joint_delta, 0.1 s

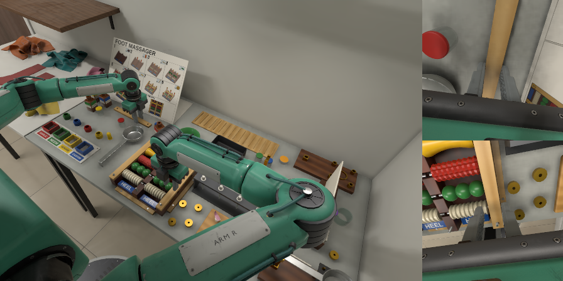R joints 95 32 -103 121 89 -78 85, 448 -80 103, -2 1 -100, 7 -100 -1, 28. L joints 64 44 -70 81 72 -88 127, 666 328 15, 0 0 -100, 100 6 0, 23. Torso joints 604. Base. Camera 149 -403 780, 59 36 -73, 58 -81 6

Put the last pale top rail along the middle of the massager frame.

R511504510504515491498500 L508504505509505488504478 B500500500
